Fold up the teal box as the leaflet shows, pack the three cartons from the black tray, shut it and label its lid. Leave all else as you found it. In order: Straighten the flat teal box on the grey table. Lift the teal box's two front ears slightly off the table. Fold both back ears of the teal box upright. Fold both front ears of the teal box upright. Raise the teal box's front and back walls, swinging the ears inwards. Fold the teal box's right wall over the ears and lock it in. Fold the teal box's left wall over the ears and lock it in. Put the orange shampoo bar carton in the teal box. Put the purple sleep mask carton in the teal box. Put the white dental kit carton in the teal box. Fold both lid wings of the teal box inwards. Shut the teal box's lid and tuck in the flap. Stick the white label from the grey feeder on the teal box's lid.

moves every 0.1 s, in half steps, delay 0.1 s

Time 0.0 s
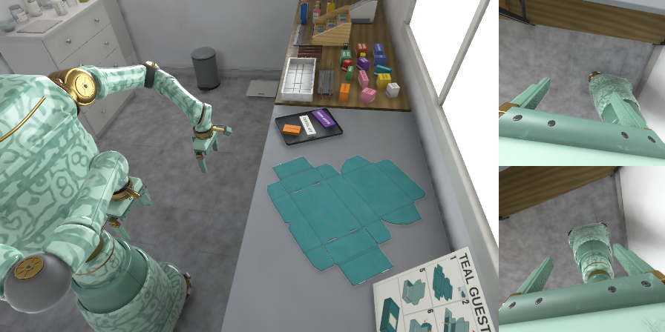C546 R406686374501600501472501404110e404623302 L447710457500600500473500404110e395644507

hold
E490504
E464514
E433526
E410534
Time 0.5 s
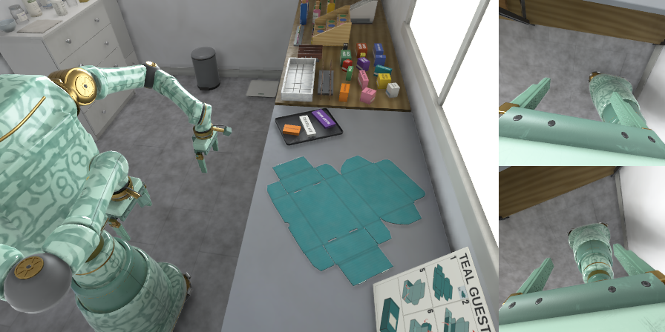C546 R406686374501600501472501404110e404623302 L447710457500600500473500404110e395644507

E406536
E425528
hold
hold
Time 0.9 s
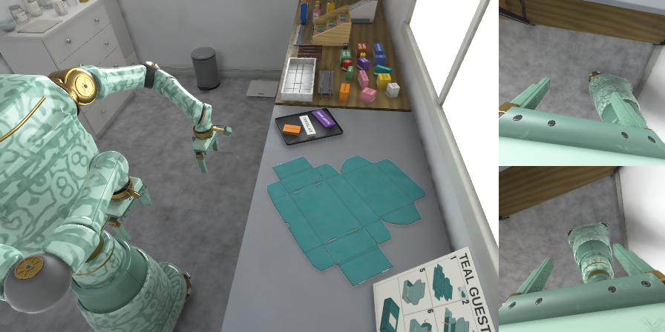C546 R406686374501600501472501404110e404623302 L447710457500600500473500404110e395644507

hold
hold
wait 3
B501501500
B503504501
